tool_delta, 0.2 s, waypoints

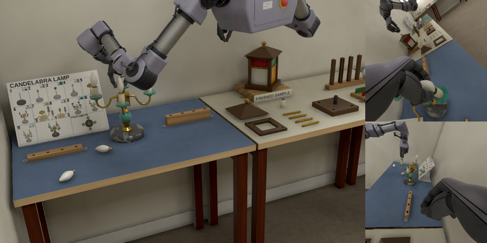R 186 455 2028, -5 94 -33, -100 -5 1, 0, tips 15 41 124, 21 52 125, 5 49 125, -12 41 60, -27 39 55. L -288 535 1654, 0 100 0, -84 0 -54, 25, tips 15 -26 124, 22 -66 125, 5 -66 125, -12 -43 55, -28 -40 50. Base. Camera 831, -2 40 92, 100 5 0

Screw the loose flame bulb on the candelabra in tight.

R500500500t501504499i500498499m500500499r500500500l500500500 L499501500500500496499t500501500i500499500m500499500r500500500l500501500 B500500500
